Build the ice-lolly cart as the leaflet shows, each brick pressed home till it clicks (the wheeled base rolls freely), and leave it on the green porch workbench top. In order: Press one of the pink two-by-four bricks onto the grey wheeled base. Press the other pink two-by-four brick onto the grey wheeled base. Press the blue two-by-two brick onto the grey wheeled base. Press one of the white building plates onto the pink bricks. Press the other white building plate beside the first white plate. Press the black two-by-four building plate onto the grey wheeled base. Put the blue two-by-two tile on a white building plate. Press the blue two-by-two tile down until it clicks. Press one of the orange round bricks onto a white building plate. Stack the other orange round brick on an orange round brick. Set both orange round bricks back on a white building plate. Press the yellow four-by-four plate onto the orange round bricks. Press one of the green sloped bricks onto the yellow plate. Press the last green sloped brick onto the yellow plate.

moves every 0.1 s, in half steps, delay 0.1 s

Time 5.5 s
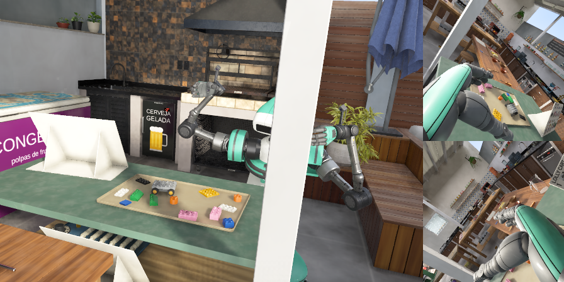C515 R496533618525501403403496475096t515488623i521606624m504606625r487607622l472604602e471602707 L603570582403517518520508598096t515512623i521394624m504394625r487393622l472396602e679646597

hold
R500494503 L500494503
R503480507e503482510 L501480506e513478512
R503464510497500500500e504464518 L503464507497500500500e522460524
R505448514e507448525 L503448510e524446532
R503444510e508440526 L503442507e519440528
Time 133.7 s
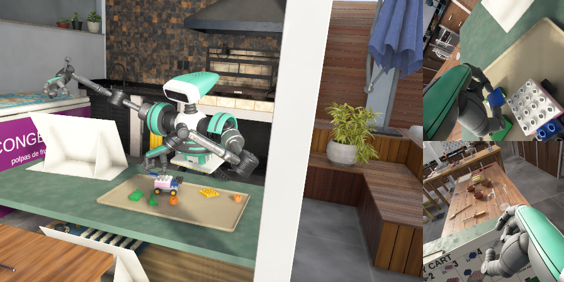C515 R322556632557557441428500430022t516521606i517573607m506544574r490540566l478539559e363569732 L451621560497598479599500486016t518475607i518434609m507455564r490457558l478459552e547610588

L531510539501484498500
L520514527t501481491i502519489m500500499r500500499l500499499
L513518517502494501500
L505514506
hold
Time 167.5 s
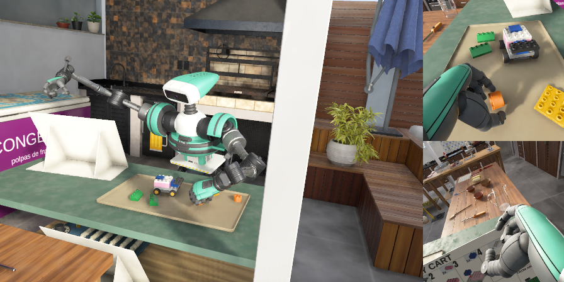C515 R322556632557557441428500430022t516521606i517573607m506544574r490540566l478539559e363569732 L499635540494581558600502507025t515481624i515425625m507457574r490460566l479461560e549613589

L500502497526500502500
L500502500
hold
hold
Lt500499500i500501500
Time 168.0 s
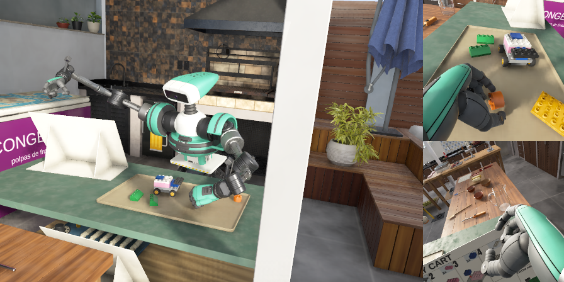C515 R322556632557557441428500430022t516521606i517573607m506544574r490540566l478539559e363569732 L499636540493574567600502508025t515481624i515425625m507457574r490460566l479461560e544612587

Lt500495500i500505500
hold
Li500505500
Lt500496500i500506500
Li500506500
Lt500496500i500506500
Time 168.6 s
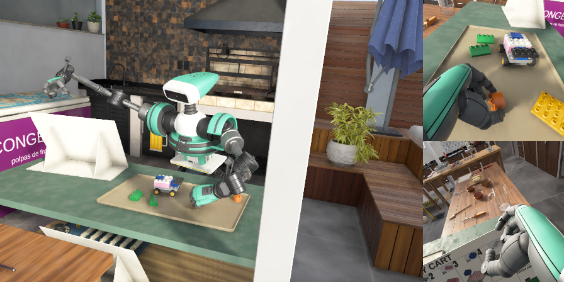C515 R322556632557557441428500430022t516521606i517573607m506544574r490540566l478539559e363569732 L499636540493574567600502508017t515476624i515431626m507457574r490460566l479461560e544612587

Lt501497500i501504499m500500499
Lt501493498i502508497m500500497r500500498l500499498
Lt501489497i502511496r500500497l501500497
Li501510497m500500497
Lt501488498i501510498m500500497r500500497l501500497
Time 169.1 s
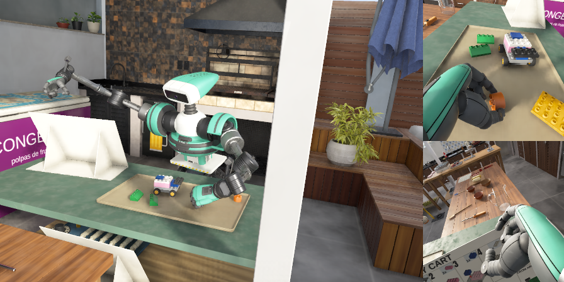C515 R322556632557557441428500430022t516521606i517573607m506544574r490540566l478539559e363569732 L499636540493574567600502508015t515476624i516434625m507457572r490460564l479461558e544612587

Lm500500497r500500497
Lm500500497l500500497
Li501511497m500500497r500500497l500500498
hold
Lt501489497m500500497r500499497l500499498
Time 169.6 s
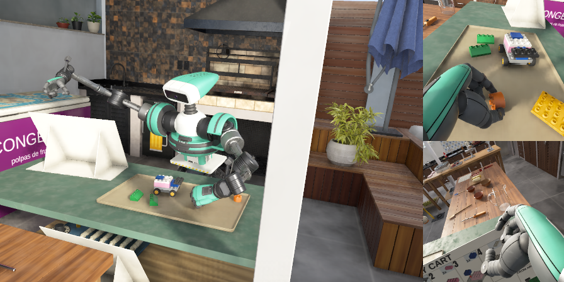C515 R322556632557557441428500430022t516521606i517573607m506544574r490540566l478539559e363569732 L499636540493574567600502508015t515475624i515433625m507457567r490460559l479461554e544612587

hold
L500496500498502499500
L500486500493502500500m500499498r499499498l500499499
L500478503481500499500
L500478507467500498500
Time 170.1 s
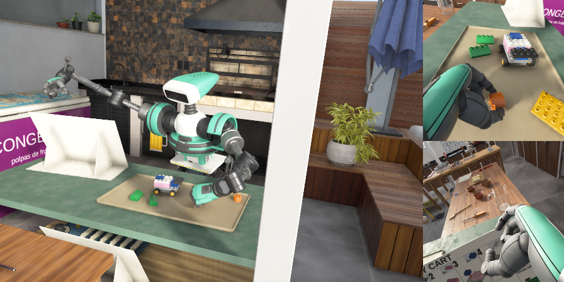C515 R322556632557557441428500430022t516521606i517573607m506544574r490540566l478539559e363569732 L499634540494578562600502507015t515475624i515433625m507456564r490458557l478459552e546612588

L500484510456500496500m500499499r500498499l500499499
L500490510449500495500e573496533
L500494510448500497500
L500496510448500497500
L500498510448500497500
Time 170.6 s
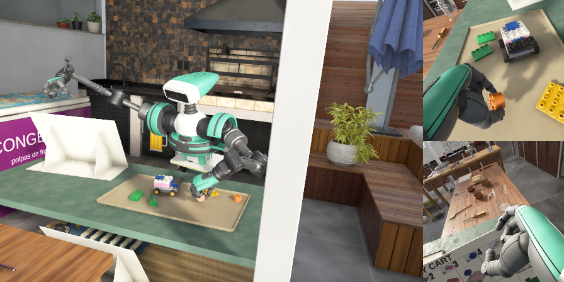C515 R322556632557557441428500430022t516521606i517573607m506544574r490540566l478539559e363569732 L499632541498597525600501506016t515475624i515433625m507455563r490457556l478458551e563611596

L500498510448500497500
L500498510448500497500
L500498510450498498500
L500500510450498498500
Re500498500 L497502510448500497500e556356560
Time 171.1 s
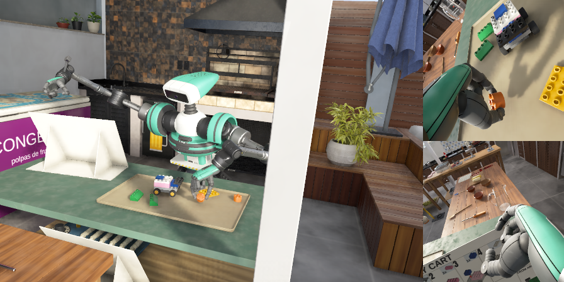C515 R322556632557557441428500430022t516521606i517573607m506544574r490540566l478539559e363569732 L499632541501598480600500506016t515475624i515433625m507455563r490457556l478458551e580599608

L496504512448502497500e533344556
L500504510448500497500e514366552
L503506507450498498500e502398546
L504506505454498499500
L501510506460500498500e502468524
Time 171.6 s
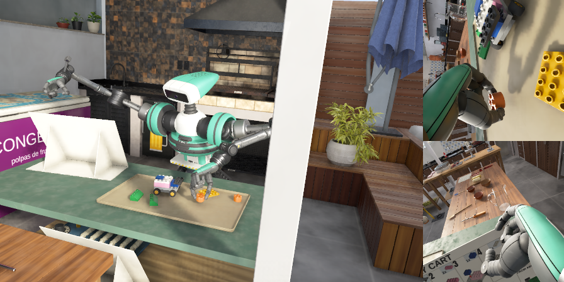C515 R322556632557557441428500430022t516521606i517573607m506544574r490540566l478539559e363569732 L499633542504580440600499506016t515475624i515433625m507455563r490457556l478458551e584568620

L501510506467500498500e514514515
L499516504476500500500
L499516502484500501500
hold
hold
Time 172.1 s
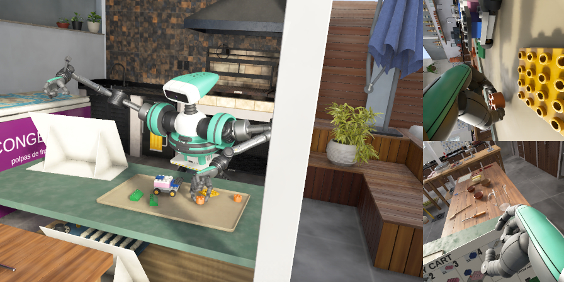C515 R322556632557557441428500430022t516521606i517573607m506544574r490540566l478539559e363569732 L499635542504567426600500505016t515475624i515433625m507455563r490457556l478458551e587573622

hold
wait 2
L500504500
L500508500
L500510500
L500508500
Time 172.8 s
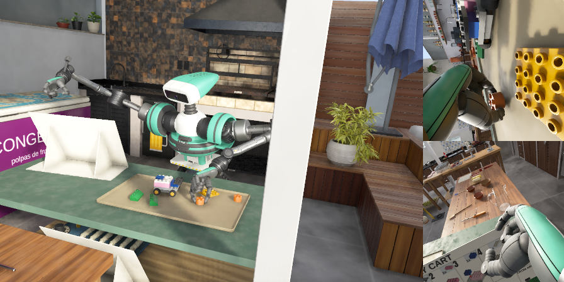C515 R322556632557557441428500430022t516521606i517573607m506544574r490540566l478539559e363569732 L499636542504567426600500506016t515475624i515433625m507455563r490457556l478458551e587574621

L500508500
L500510500
L500498500
L501498498
hold
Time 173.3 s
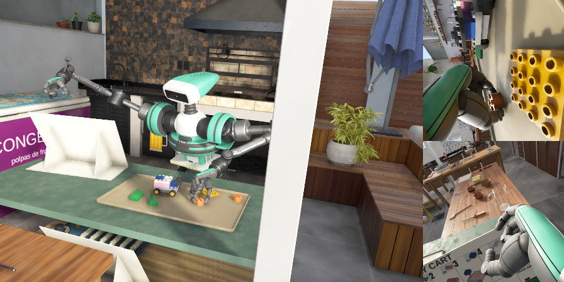C515 R322556632557557441428500430022t516521606i517573607m506544574r490540566l478539559e363569732 L499637542504567426600500506016t515475624i515433625m507455563r490457556l478458551e587575621

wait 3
Lt500491498i501508498
Lt500497500i500503500
Lt500501500i500499500
Lt500501500i500499500
Lt500502500i500498500
Lt500502500i500498500
Lt500506500i500494500m500501502r500501501l500501501
Lt501506500i500493500m500501505r500501502
